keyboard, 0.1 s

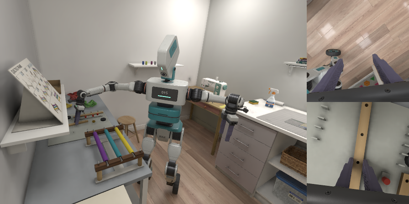R -624 683 1194, -20 97 -16, -63 0 78, 25. L 507 535 881, 0 100 0, 0 0 -100, 80. Base. Camera 709, 2 35 94, 100 -7 0

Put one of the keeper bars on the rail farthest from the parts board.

R> d9 r15 s6 x10
